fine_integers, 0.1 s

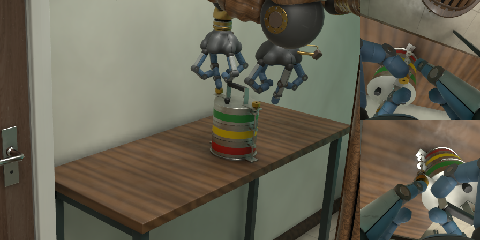R 588 -238 208, 0 0 -100, -91 42 0, 10, tips 0 4 176, 35 0 132, 0 34 132, -34 0 132. L 340 -176 225, 0 0 -100, -89 46 0, 15, tips 0 0 179, 34 0 132, 0 -35 133, -35 0 132. Camera -506 1327 711, 59 -74 -32, -77 -63 4
58779,-23763,20777,-16918,26436,-50,1039,0,408,17611,3452,26,13226,-26,3407,13238,-3405,43,13247,33991,-17567,22489,16364,-26779,-7,1473,0,-42,17895,3446,-10,13221,-26,-3475,13260,-3452,-38,13182

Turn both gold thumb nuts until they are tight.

58492,-23754,19887,-11329,29329,-45,1483,0,-74,17896,3473,102,13235,-67,3469,13268,-3416,47,13238,34012,-17617,22495,16362,-26775,-15,1404,0,-56,17812,3473,76,13203,25,-3510,13293,-3452,-41,13171
